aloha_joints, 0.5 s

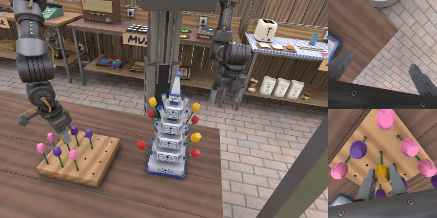R joints 68 54 -121 66 -39 13 -13, 447 -529 137, -3 13 -99, -86 -51 -4, 26. L joints 10 -3 -20 104 0 -114 20, 440 125 222, 0 0 -100, 0 100 0, 110. Torso joints 933. Camera 1062 -361 691, -76 26 -59, 27 96 7
[0.170, -0.061, -0.346, 1.814, 0.002, -1.994, 0.350, 1.00, 1.193, 0.945, -2.111, 1.154, -0.687, 0.235, -0.218, 0.23, 0.933]

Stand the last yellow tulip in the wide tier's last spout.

[0.172, -0.061, -0.345, 1.815, 0.002, -1.997, 0.349, 1.00, 1.476, 1.111, -2.078, 1.456, -0.961, 0.170, -0.159, 0.18, 0.932]
